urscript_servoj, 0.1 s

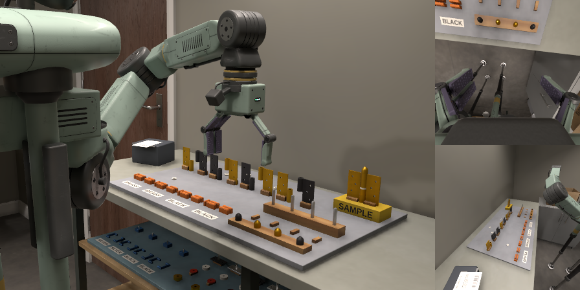R joints -30 118 56 120 48 101 77, 456 -217 212, 0 0 -100, 0 -100 0, 120. Torso joints 618. Base. Camera -231 -760 425, 74 64 -21, 66 -75 2
servoj([-0.5221, 2.0594, 0.9742, 2.0888, 0.8408, 1.7712, 1.3450])
rq_move(0)
set_torso([0.618])
set_base([0.000, 0.000, 0.0000])

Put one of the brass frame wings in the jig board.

servoj([-0.5247, 2.0555, 0.9749, 2.0887, 0.8429, 1.7716, 1.3487])
set_base([0.003, 0.002, 0.0000])
